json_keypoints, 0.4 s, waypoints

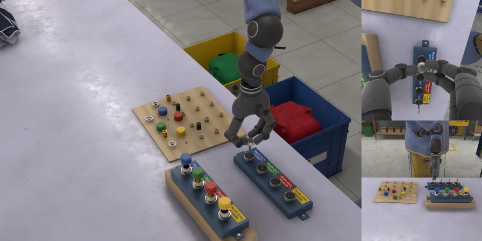R 580 -521 997, 0 1 -100, -79 62 1, 12, tips 0 -19 159, 15 16 161, -15 15 160. Base. Camera 1848 -162 2124, -71 -32 -62, -38 92 -4
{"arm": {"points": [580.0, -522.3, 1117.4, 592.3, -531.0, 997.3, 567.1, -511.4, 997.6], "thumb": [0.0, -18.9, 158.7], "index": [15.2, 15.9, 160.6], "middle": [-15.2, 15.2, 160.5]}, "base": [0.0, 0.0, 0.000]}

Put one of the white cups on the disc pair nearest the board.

{"arm": {"points": [580.0, -522.3, 1111.4, 587.6, -527.4, 991.4, 571.8, -515.1, 991.5], "thumb": [0.0, -17.3, 158.7], "index": [15.2, 13.1, 159.4], "middle": [-15.2, 14.0, 159.9]}, "base": [0.0, -0.2, 0.000]}
